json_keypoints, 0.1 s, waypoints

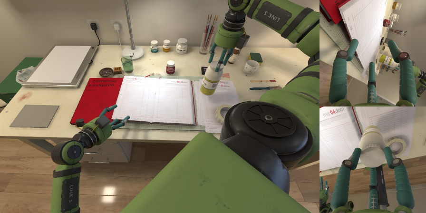R 301 -563 232, 0 0 -100, -48 -88 0, 52. L 457 -156 104, 32 -85 -41, 67 -10 73, 66. Camera 104 -52 604, 43 -41 -80, -69 -73 0
{"right": {"points": [300.6, -563.4, 351.8, 318.1, -531.5, 231.9, 283.7, -595.3, 231.8]}, "left": {"points": [418.4, -53.6, 153.5, 485.6, -160.5, 135.7, 427.7, -151.5, 72.3]}}

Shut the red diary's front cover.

{"right": {"points": [300.3, -565.2, 354.3, 314.9, -537.1, 234.4, 285.4, -592.4, 234.2]}, "left": {"points": [414.8, -51.6, 132.0, 492.3, -148.3, 102.0, 420.6, -152.3, 54.1]}}
